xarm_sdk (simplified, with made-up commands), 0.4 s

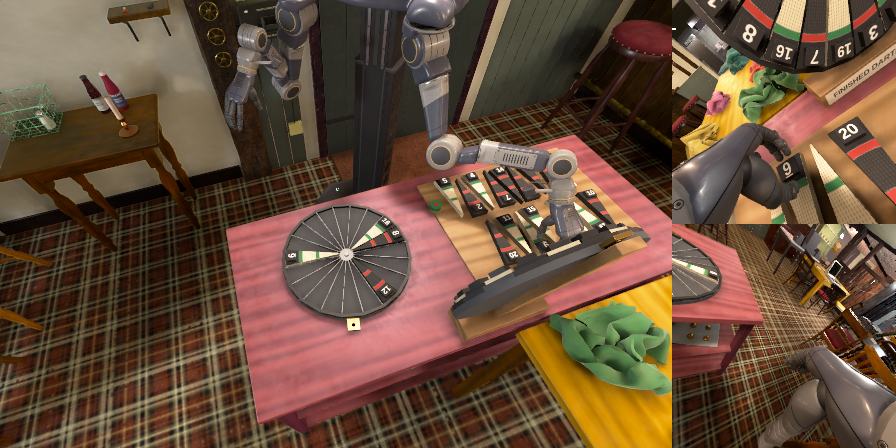R 335 -266 184, 0 0 -100, 100 0 0, 96, tips 15 -12 123, 21 106 124, 4 106 125, -13 107 122, -28 104 102. L 252 727 45, 0 0 -100, -66 -75 0, 36, tips 15 -21 125, 24 -72 125, 6 -72 125, -10 -40 66, -22 -39 59. Base. Camera 994 475 887, -49 -31 -82, -50 86 -3
right.set_servo_cartesian([334.9, -265.7, 184.3, -179.9, 0.0, 89.9])
right.set_gripper_position(850)
right.move_thumb(14.9, -12.0, 123.1)
right.move_index(21.1, 105.6, 124.2)
right.move_middle(3.9, 106.3, 125.3)
right.move_ring(-12.6, 106.7, 121.6)
right.move_little(-28.2, 104.3, 102.2)
left.set_servo_cartesian([252.0, 727.4, 45.2, 180.0, -0.3, -41.6])
left.set_gripper_position(322)
left.move_thumb(15.0, -21.1, 124.6)
left.move_index(23.7, -72.5, 125.4)
left.move_middle(6.4, -72.4, 125.5)
left.move_ring(-9.7, -40.0, 66.0)
left.move_little(-21.5, -38.9, 59.5)
base.move(0.0, 0.0, 0.0)

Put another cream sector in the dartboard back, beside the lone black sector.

right.set_servo_cartesian([334.8, -265.7, 184.4, -180.0, 0.0, 89.9])
left.set_servo_cartesian([252.6, 728.2, 40.8, 180.0, -0.3, -41.6])
left.set_gripper_position(324)
left.move_thumb(14.9, -21.2, 124.6)
left.move_index(23.7, -72.0, 125.4)
left.move_middle(6.4, -72.0, 125.5)
left.move_ring(-9.8, -40.0, 65.2)
left.move_little(-21.1, -39.4, 59.1)
base.move(-0.1, 0.1, 0.0)
